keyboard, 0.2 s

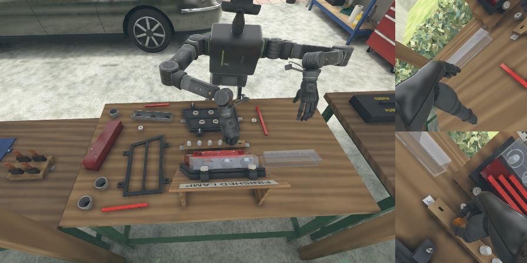R 154 741 545, 0 100 0, 30 0 -95, 6, tips 15 31 124, 16 61 125, 7 43 72, -10 40 65, -21 39 58. L 472 647 663, 0 100 0, 11 0 99, 96, tips 15 12 123, 21 -106 124, 4 -106 125, -13 -107 122, -28 -104 102. Base. Camera 783, 0 77 63, 100 1 0

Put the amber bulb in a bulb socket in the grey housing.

R> a1 r3 x6 thumb 0 2 -1 index 0 -1 0 middle 0 0 -1 ring 0 0 -2
